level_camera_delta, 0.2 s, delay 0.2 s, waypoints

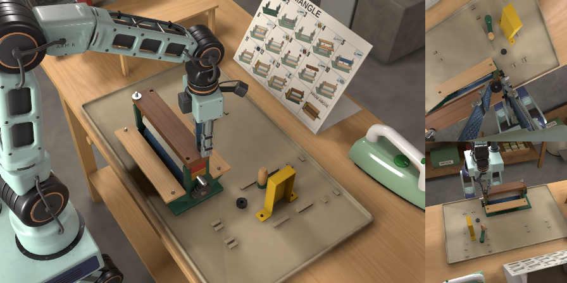R -19 890 779, 0 100 0, 35 0 -94, 26. Base. Camera 1112, 0 75 66, 100 0 0

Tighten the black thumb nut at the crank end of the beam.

R500499500500595499490 B500500500
